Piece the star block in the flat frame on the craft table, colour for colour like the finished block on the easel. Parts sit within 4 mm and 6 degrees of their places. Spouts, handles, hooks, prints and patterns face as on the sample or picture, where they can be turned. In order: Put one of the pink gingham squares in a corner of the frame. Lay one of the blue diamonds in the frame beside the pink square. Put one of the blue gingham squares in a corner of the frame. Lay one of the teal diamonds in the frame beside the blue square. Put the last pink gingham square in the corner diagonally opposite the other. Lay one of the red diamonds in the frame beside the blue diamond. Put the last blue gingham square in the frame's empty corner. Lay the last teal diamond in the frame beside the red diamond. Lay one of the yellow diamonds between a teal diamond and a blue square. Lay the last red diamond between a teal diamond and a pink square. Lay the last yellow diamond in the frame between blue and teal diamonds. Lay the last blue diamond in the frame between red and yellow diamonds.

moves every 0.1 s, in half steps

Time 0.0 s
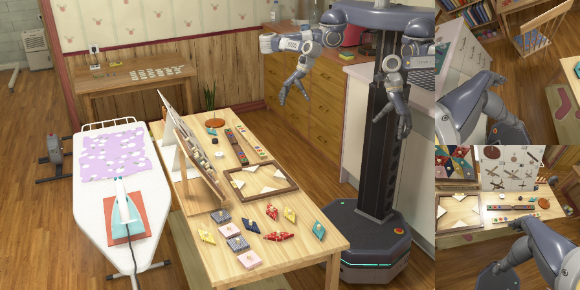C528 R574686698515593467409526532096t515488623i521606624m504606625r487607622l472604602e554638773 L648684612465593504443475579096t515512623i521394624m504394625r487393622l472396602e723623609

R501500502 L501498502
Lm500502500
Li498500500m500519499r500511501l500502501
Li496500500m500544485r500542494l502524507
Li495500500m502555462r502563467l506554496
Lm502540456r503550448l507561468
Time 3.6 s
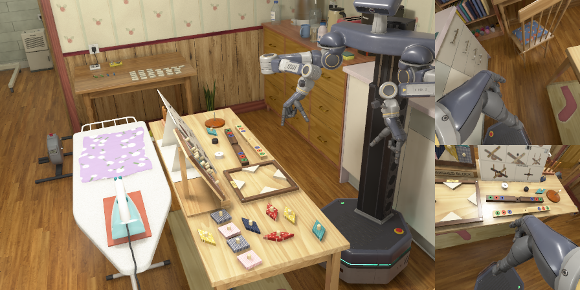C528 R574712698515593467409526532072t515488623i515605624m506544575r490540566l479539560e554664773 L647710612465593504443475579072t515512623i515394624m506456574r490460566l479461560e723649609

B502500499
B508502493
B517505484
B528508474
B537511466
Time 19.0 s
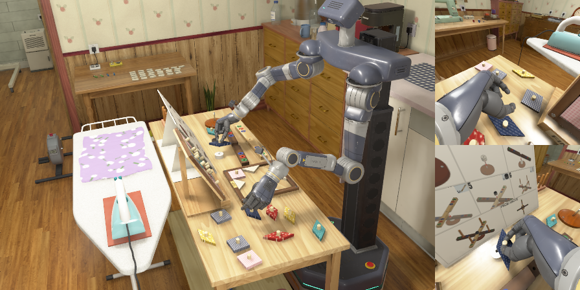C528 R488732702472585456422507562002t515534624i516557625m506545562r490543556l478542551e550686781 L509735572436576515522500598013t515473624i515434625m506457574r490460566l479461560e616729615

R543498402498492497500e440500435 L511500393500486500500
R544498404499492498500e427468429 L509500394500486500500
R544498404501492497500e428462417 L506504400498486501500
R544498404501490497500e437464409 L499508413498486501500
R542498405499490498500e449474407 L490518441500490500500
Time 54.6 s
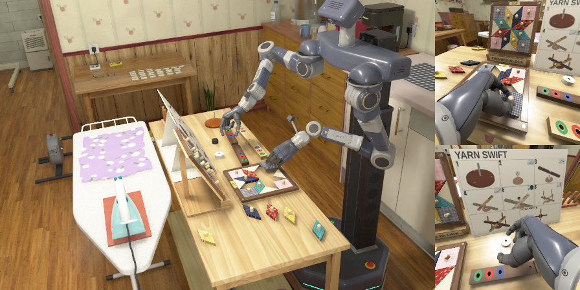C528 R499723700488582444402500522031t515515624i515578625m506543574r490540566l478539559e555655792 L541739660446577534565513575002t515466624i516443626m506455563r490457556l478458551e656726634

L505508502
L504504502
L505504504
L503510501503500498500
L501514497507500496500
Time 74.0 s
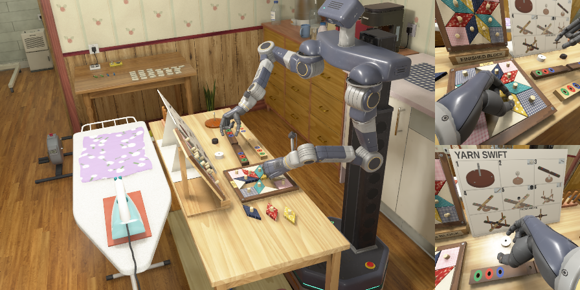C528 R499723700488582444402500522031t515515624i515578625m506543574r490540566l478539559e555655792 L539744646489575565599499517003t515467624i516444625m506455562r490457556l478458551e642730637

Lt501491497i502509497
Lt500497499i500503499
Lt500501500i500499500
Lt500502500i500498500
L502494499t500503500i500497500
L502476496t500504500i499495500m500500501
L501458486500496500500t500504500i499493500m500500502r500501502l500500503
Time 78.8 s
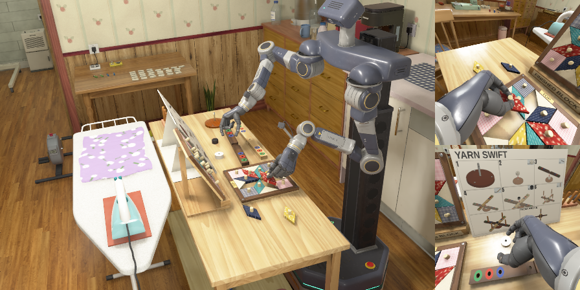C528 R499723700488582444402500522031t515515624i515578625m506543574r490540566l478539559e555655792 L537735625433573512508492599001t515466624i516443625m507456565r490459557l479460552e644730633

L502528529501490502500r499499499l500499499
L503518510503496501500
Lm500499499r500499499l500499499
L501500497500500500500
hold
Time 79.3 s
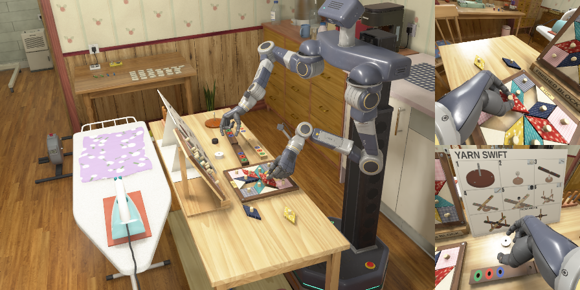C528 R499723700488582444402500522031t515515624i515578625m506543574r490540566l478539559e555655792 L537738627432573510505491599002t515466624i516443625m507455563r490458556l478459551e643730632

Lr499498499
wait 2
L503500498
L504506500502496499500
L504510500504494500500
L505510497503496501500
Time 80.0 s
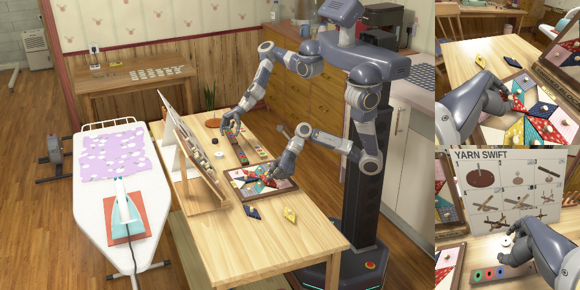C528 R499723700488582444402500522031t515515624i515578625m506543574r490540566l478539559e555655792 L537740627432573509502489599002t515466624i516443625m507455563r489457556l478458551e643730632

L508508493
L508506491
L508504491
L506508494499500498500
L502512499494500494500
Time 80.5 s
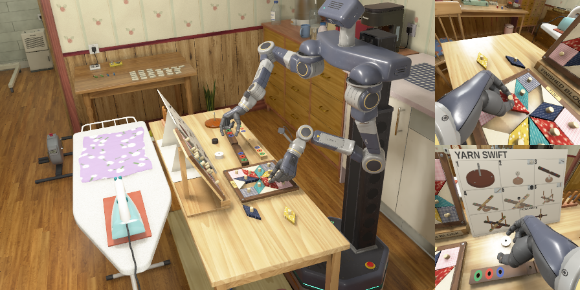C528 R499723700488582444402500522031t515515624i515578625m506543574r490540566l478539559e555655792 L539742626433574508502490600002t515466624i516443625m507455563r489457556l478458551e646729633

L498512504487500489500
L498510504484500488500
L499504503491500492500
hold
hold
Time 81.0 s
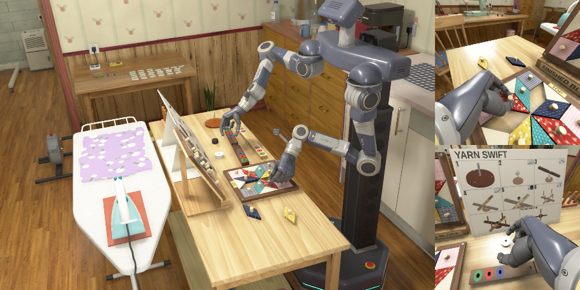C528 R499723700488582444402500522031t515515624i515578625m506543574r490540566l478539559e555655792 L538744626439579502501499600002t515466624i516443625m507455563r489457556l478458551e641731631

Li502513495
L502500499t501494498i501506498
L502502499t500501500i500499500
Lt500502500i500498500
L502498499t500502500i500497500
L502486499t500503500i500496500
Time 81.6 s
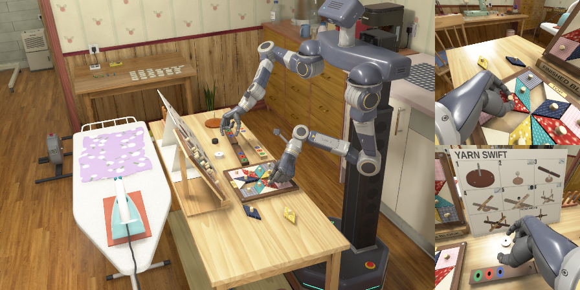C528 R499723700488582444402500522031t515515624i515578625m506543574r490540566l478539559e555655792 L538744626439579502501499600006t515468624i516441625m507455563r489457556l478459551e641731631

L502468496t500505500i499494500m500501503r500502502l500501502
L512460477500496500500t500503500i499495500m500502504r500501504l500501503
L526460448500490500500t500502500i499496500m500501507r500502507l501503504
L537472428500486500500l501501505
L543486418498486501500r500500504
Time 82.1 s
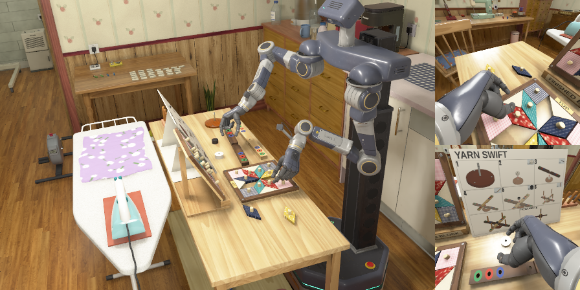C528 R499723700488582444402500522031t515515624i515578625m506543574r490540566l478539559e555655792 L542736618439579499496499600012t515472624i515434625m507457569r490459561l478461555e642730632

L544496415498484501500m499500502r500500502l500500503
L543500414500484500500m499500502r500500502
L543500414500484500500m500500502l500500502
L544500415497484499500m500500502
L539502418497486499500m500500502r500501501l501500501
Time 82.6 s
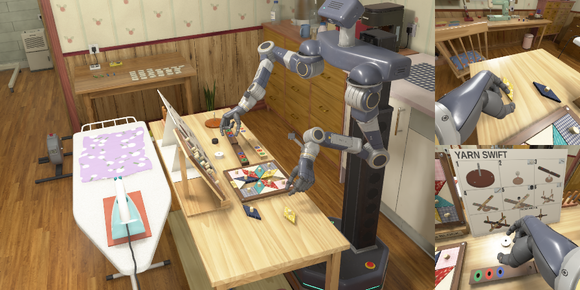C528 R499723700488582444402500522031t515515624i515578625m506543574r490540566l478539559e555655792 L554735592440579489481499598013t515472624i515433625m506457572r490459565l478461559e650727640

L531508425500486500500
L519514441500488500500
L503520461
L495516480500496500500
hold
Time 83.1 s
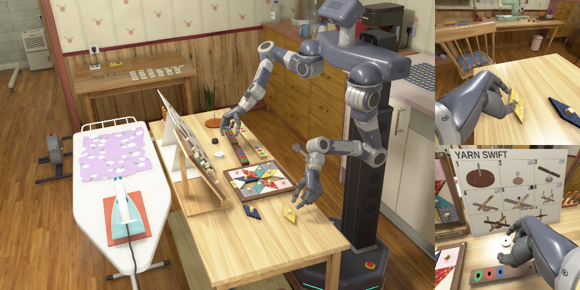C528 R499723700488582444402500522031t515515624i515578625m506543574r490540566l478539559e555655792 L558739578441579484473499596012t515472624i515433625m506457574r490460566l479461560e647728642

L502500499
hold
hold
hold
L500504500
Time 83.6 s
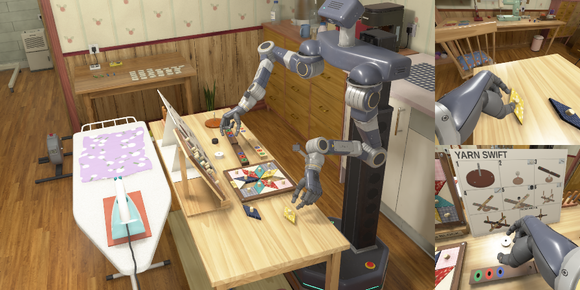C528 R499723700488582444402500522031t515515624i515578625m506543574r490540566l478539559e555655792 L558739578441579483472499596012t515472624i515433625m506457574r490460566l479461560e647728642

L492516498
L483526494498502501500
L480528493
L483524494500500500500t500496500i500505500
L491516496
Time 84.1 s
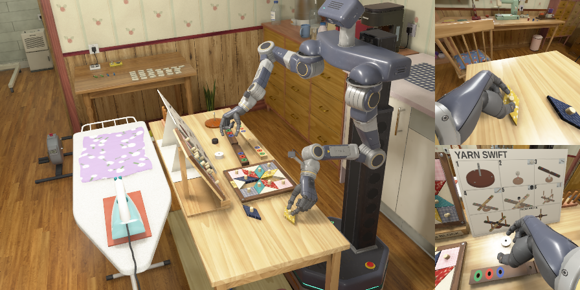C528 R499723700488582444402500522031t515515624i515578625m506543574r490540566l478539559e555655792 L553745577441579483473500596010t515471624i515435626m506457574r490460566l479461560e645729641

L497508499i500505500
Lt500497500i501506500
Lt500497500i501505500
Lt500497500i501506500
L502494499t500501500i500502499
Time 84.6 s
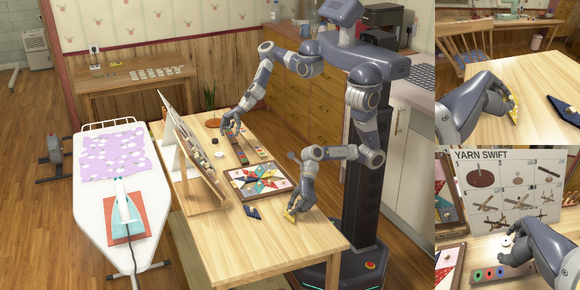C528 R499723700488582444402500522031t515515624i515578625m506543574r490540566l478539559e555655792 L553746577441579483473500596003t515467624i516442626m506457574r490460566l479461560e645729640

L501474497500502500500t501495499i501507498m500500499r500500499l500500499
L497452502500506500500t501489497i502511496m500500497r500500497l500500497
L483444514502518499500t501486496i502513495l501500497
L468446529503532498500i502513495m500500497r500500497
L456462541503536498500t501486496i502514495m500500497r500500497l501499497
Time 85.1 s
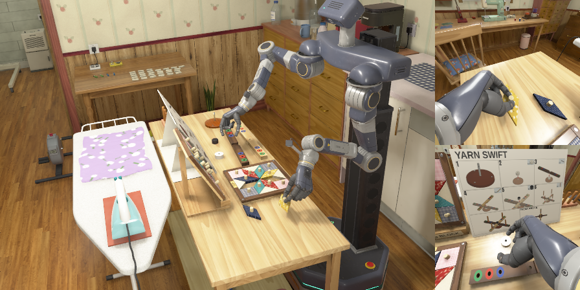C528 R499723700488582444402500522031t515515624i515578625m506543574r490540566l478539559e555655792 L547734582440580495490499599002t515467624i516444625m506457570r490460562l479461556e641730637

L447480548504536500500m500500497
L443494553504536500500m500500497r500500497l500500498
L442498556506536499500m500500497r500499497l500500498
L446498558504536500500
L452498562504536500500m500500497r500499498l500499498
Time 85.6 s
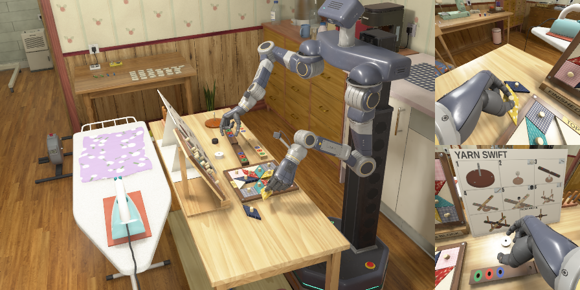C528 R499723700488582444402500522031t515515624i515578625m506543574r490540566l478539559e555655792 L531732598444581519524494597002t515467624i516444625m506456566r490459558l479460553e633732631

L457500566503536498500
L461500568503536498500
L466500570504536500500m500499498r500499499l500499499
L469500571506536499500
L471506571506536499500
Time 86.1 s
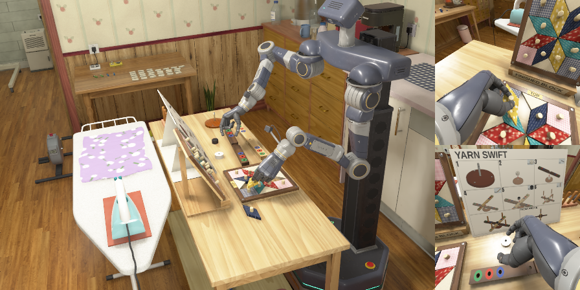C528 R499723700488582444402500522031t515515624i515578625m506543574r490540566l478539559e555655792 L521733619456580540556490582002t515467624i516444625m506455563r490458557l478459551e626732627

L475512565504532500500r500499499
L484522546503524501500
L491526526503514501500
L499518510502506499500
L503504501500502500500
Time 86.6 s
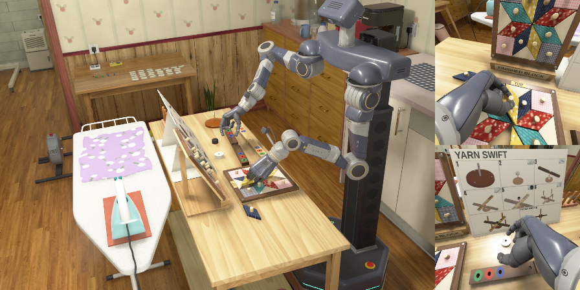C528 R499723700488582444402500522031t515515624i515578625m506543574r490540566l478539559e555655792 L518738629464580548568488572002t515467624i516444625m506455563r490457556l478459551e625732626

hold
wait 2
L501500497
L502506495502502499500
L501510493502504496500
L499510494
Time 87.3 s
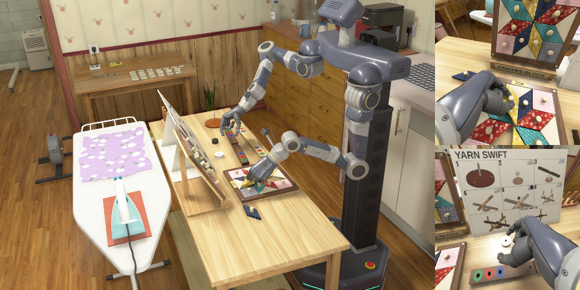C528 R499723700488582444402500522031t515515624i515578625m506543574r490540566l478539559e555655792 L518739628465580549569486571002t515467624i516444625m506455563r490457556l478459551e624732626

L497508495500502500500
L494506494
L493504492
L497508495498500504500
L504512500495500507500
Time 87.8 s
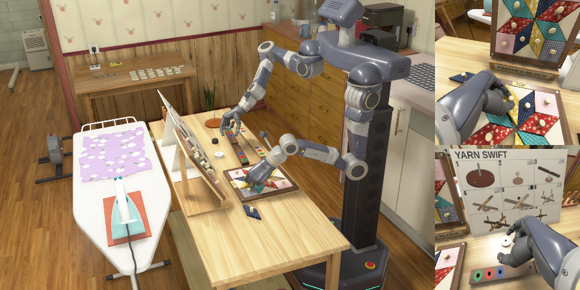C528 R499723700488582444402500522031t515515624i515578625m506543574r490540566l478539559e555655792 L516741626465580549570487570002t515467624i516445625m506455563r490457556l478459551e624732626

L508514502491500512500
L506512503487500514500
L504506502492500509500
hold
hold
